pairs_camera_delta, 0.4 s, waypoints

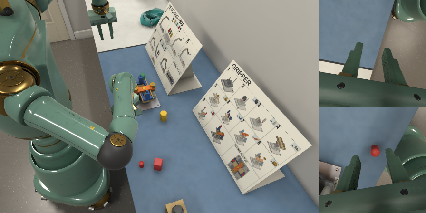R -132 56 946, -1 64 77, -61 60 -51, 42. L -240 -318 1027, 0 63 78, -95 24 -20, 33. Base. Camera 847, 0 -64 -77

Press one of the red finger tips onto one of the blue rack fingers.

R: position x=+0 y=+10 z=+5 rotation rx=+0.0 ry=+0.1 rz=+0.0 | L: position x=+0 y=+0 z=+0 rotation rx=+0.1 ry=+0.0 rz=+0.0
